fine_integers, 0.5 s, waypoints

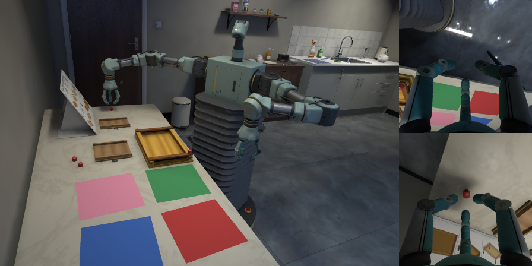R 294 -751 63, 0 1 -100, 50 86 1, 34, tips 0 -25 146, 21 13 146, -21 13 147. L 380 295 118, 0 0 -100, -26 97 0, 42, tips 0 29 147, 25 -15 147, -25 -14 147. Base. Camera 1347 702 693, -75 -51 -43, -59 80 9
29384,-75139,6318,-8157,-30296,-147,3360,0,-2464,14637,2148,1277,14636,-2137,1253,14650,38015,29512,11782,4068,-31139,39,4181,0,2918,14652,2480,-1463,14663,-2482,-1449,14664,0,0,0

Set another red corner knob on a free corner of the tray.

29439,-75189,5066,-8168,-30342,-12,3366,0,-2457,14625,2167,1278,14634,-2160,1290,14598,37969,29554,11768,4069,-31137,51,4190,0,2947,14676,2432,-1458,14653,-2477,-1420,14654,11,4,-3
